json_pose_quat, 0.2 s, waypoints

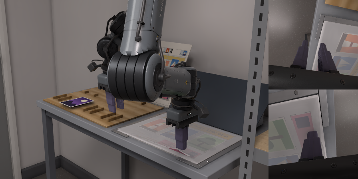R 216 -148 32, 1 0 -100, -99 -15 -1, 0. L 117 72 115, 11 2 -99, 98 15 11, 26. Base. Camera -454 -856 478, 55 79 -27, 82 -57 0
{"right": {"position": [0.216, -0.148, 0.032], "rotation": [0.002, -0.759, 0.651, -0.002], "gripper": 0.000}, "left": {"position": [0.117, 0.072, 0.115], "rotation": [0.037, 0.650, 0.757, 0.044], "gripper": 0.026}, "base": [0.000, 0.000, 0.000]}

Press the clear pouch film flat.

{"right": {"position": [0.209, -0.149, 0.023], "rotation": [0.003, -0.759, 0.651, 0.001]}, "left": {"position": [0.116, 0.072, 0.115]}}
